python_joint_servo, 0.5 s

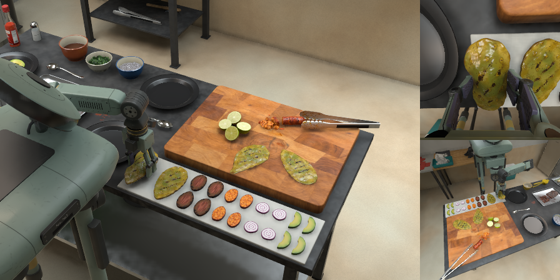R joints -72 109 59 141 55 93 -75, 478 -32 37, 0 0 -100, -2 -100 0, 65. Torso joints 533. Base. Camera -511 -810 1228, 67 36 -66, 48 -88 1
arm.servo_j([-1.249, 1.896, 1.037, 2.464, 0.955, 1.622, -1.303])
arm.gripper.move(0.065)
torso.move(0.533)
base.move(0.000, 0.000, 0.000)

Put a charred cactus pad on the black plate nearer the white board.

arm.servo_j([-1.350, 1.868, 0.937, 2.246, 0.924, 1.831, -1.072])
